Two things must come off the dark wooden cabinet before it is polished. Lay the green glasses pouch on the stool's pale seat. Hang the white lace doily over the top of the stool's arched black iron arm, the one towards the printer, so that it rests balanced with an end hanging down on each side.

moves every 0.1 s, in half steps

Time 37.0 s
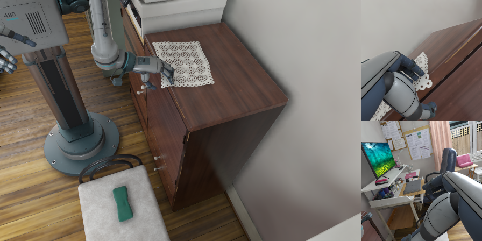C553 R404617387583555492504480402093t515490622i521603619m504605623r487605619l472601598e279602394 L499660408544589509412545485054t515487622i521417623m504417623r488418620l472416606e436577467

L503516501505500465500
L505514501505502465500
L505514501504502467500i500501500
L505512501504500475500
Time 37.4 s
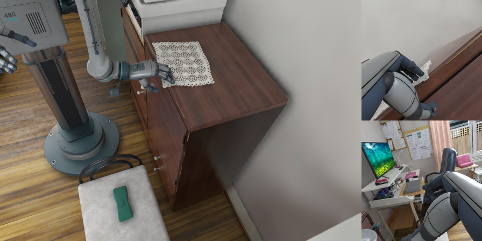C553 R404617387583555492504480402093t515490622i521603619m504605623r487605619l472601598e279602394 L501662408566575511426567488053t515487622i520418623m504420622r488418620l472416606e428581456

L503508501502500485500
L503506501502500492500m500501500
Lm500500501
hold
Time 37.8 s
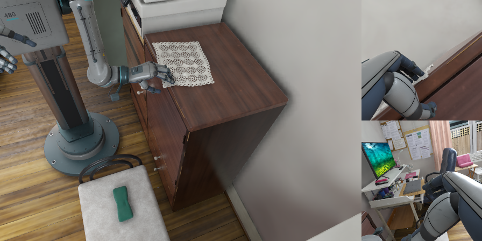C553 R404617387583555492504480402093t515490622i521603619m504605623r487605619l472601598e278602394 L501662408571569512432573489053t515487622i521418623m504419622r488418620l472416606e426583452

Li501500499
hold
L503502501t500496500i500502500m500506500r500505500l501505501
L505498501i500507500
